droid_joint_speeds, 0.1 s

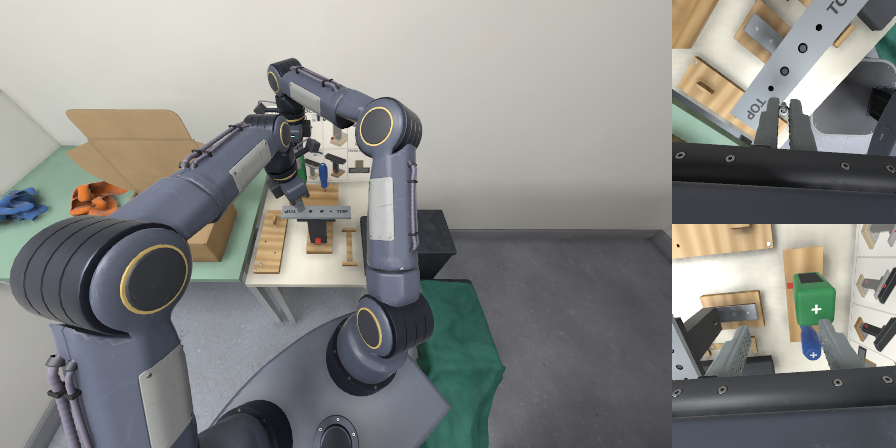R joints 14 40 22 55 -34 90 -48, 582 -312 241, -1 0 -100, 80 -61 -1, 68. L joints -54 54 -9 61 0 74 -45, 420 -211 230, -1 -15 -99, -100 5 0, 10. Torso joints 466. Base. Camera 33 -46 696, 48 -36 -80, -60 -80 0

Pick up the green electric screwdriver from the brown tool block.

[-0.10, 0.34, -0.06, -0.61, -0.06, 0.20, -0.18, 0.38, -0.23, 0.42, 0.07, -0.50, 0.02, 0.11, 0.31, 1.00, 0.000, 0.000, 0.000, 0.00]
